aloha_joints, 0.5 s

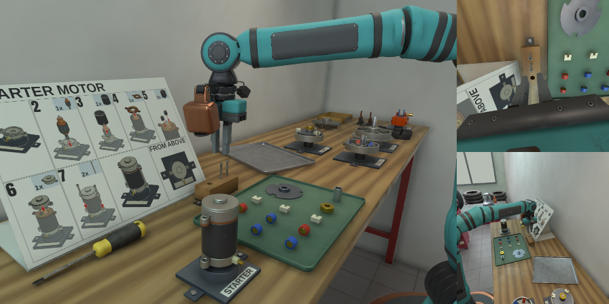R joints -12 2 95 0 83 -71, 669 133 121, 0 0 -100, -99 11 0, 17. Camera 387 825 339, 34 -90 -29, -93 -36 3
[-0.215, 0.042, 1.656, 0.005, 1.443, -1.244, 0.16]

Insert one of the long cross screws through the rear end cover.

[-0.209, 0.042, 1.668, 0.002, 1.428, -1.231, 0.16]
